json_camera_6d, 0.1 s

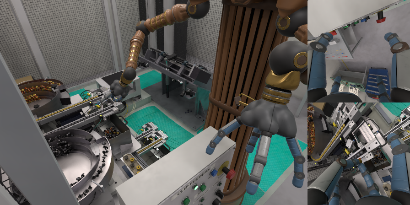R -284 -31 1404, -49 51 71, 55 81 -21, 1, tips 0 -11 178, 116 0 177, 1 10 178, -124 0 174. L 262 166 533, -18 94 27, 42 -18 89, 195, tips 0 110 179, 110 0 179, 0 -110 179, -110 0 179. Base. Camera 1220, -5 -81 -58
{"right": {"position": [-0.284, -0.031, 1.404], "rotation": [0.683, -0.287, 0.672, 0.546, 0.812, -0.207], "gripper": 0.001, "thumb": [0.000, -0.011, 0.178], "index": [0.116, 0.000, 0.177], "middle": [0.001, 0.010, 0.178], "ring": [-0.124, 0.000, 0.174]}, "left": {"position": [0.262, 0.166, 0.533], "rotation": [-0.891, -0.275, 0.360, 0.415, -0.179, 0.892], "gripper": 0.195, "thumb": [0.000, 0.110, 0.179], "index": [0.110, 0.000, 0.179], "middle": [0.000, -0.110, 0.179], "ring": [-0.110, 0.000, 0.179]}, "base": [0.000, 0.000, 0.000]}

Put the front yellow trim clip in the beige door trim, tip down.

{"right": {"position": [-0.253, 0.008, 1.384], "rotation": [0.666, -0.307, 0.679, 0.546, 0.822, -0.164], "gripper": 0.000, "thumb": [0.000, -0.005, 0.174], "index": [0.117, 0.000, 0.176], "middle": [0.000, 0.000, 0.172], "ring": [-0.130, 0.000, 0.170]}, "left": {"position": [0.262, 0.166, 0.534], "rotation": [-0.891, -0.276, 0.360, 0.416, -0.180, 0.891], "gripper": 0.195, "thumb": [0.000, 0.110, 0.179], "index": [0.110, 0.000, 0.179], "middle": [0.000, -0.110, 0.179], "ring": [-0.110, 0.000, 0.179]}, "base": [0.000, 0.000, 0.000]}
